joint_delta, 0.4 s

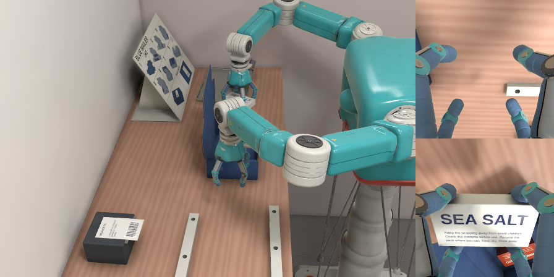R joints 91 55 -81 100 99 -83 -42, 467 -190 1011, 1 0 -100, -27 96 0, 78, tips 0 -47 123, 45 0 123, 0 44 123, -43 0 123. L joints 90 59 -80 99 100 -84 11, 476 223 1014, 1 -1 -100, -68 73 -1, 80, tips 0 47 123, 46 0 123, 0 -46 123, -46 0 123. Torso joints 460. Base. Camera 411 1330 1928, 9 -81 -58, -100 -8 -4

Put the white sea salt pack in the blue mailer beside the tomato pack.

R517374511418489486373485t500506500i484500498m503486498r512500498 L500500500500500500500499t500500500i500500500m500499500r500500500 B500500500
